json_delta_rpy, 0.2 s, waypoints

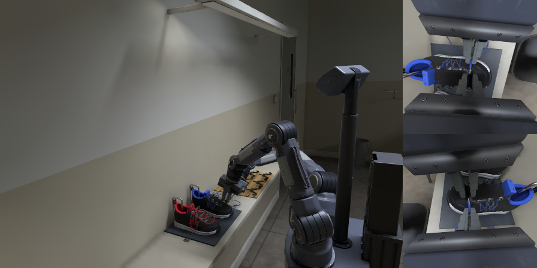R 496 -52 69, 25 68 -69, 94 0 34, 4. L 488 -5 87, 35 -4 -94, -94 0 -35, 12. Base. Camera -37 1133 719, 48 -85 -23, -87 -48 -4

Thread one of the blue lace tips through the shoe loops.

{"right": {"position": {"x": -0.8, "y": 7.0, "z": 2.2}, "grip": 0.00}, "left": {"position": {"x": 1.1, "y": -1.8, "z": -2.7}}, "base": {"forward": 0.0, "left": -0.2, "turn_left": 0.0}}
